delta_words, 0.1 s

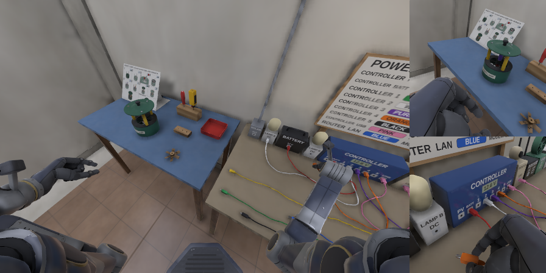R 550 578 357, 0 83 56, 100 1 -1, 2, tips 16 35 124, 16 59 125, 6 45 64, -10 42 57, -22 42 51. L -381 411 248, 56 69 45, 62 0 -78, 9, tips 16 -30 124, 16 -64 126, 7 -43 74, -10 -40 66, -22 -39 60. Base. Head 0 46. Camera 672, 0 72 70, 100 0 0

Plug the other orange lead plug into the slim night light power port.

R right 10 down 3 away 22 cw 10 close 2t501507498i501493498m500500500r500500499l501499501 L right 0 open 1t500500500i501500500m500499499r500500500l500500499 B500500500
